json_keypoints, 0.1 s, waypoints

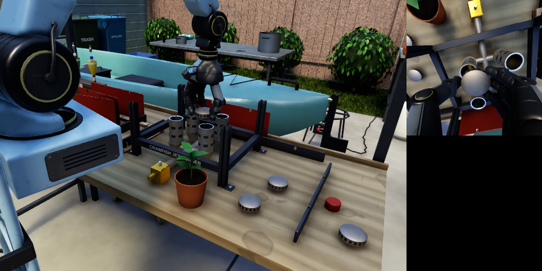R 576 37 202, 1 3 -100, 5 100 3, 58, tips 0 -39 175, 30 32 177, 0 43 179, -30 31 177. Base. Camera -96 -614 544, 65 63 -42, 71 -71 3
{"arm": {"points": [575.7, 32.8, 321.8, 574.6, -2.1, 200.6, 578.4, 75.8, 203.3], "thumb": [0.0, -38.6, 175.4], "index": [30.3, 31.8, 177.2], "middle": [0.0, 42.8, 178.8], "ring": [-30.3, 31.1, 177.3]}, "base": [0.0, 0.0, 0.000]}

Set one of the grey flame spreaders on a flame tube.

{"arm": {"points": [570.6, 18.5, 309.3, 569.7, -9.9, 188.4, 572.9, 54.1, 190.3], "thumb": [0.0, -26.2, 172.9], "index": [30.3, 30.4, 176.9], "middle": [0.0, 26.4, 176.3], "ring": [-30.3, 28.4, 176.8]}}
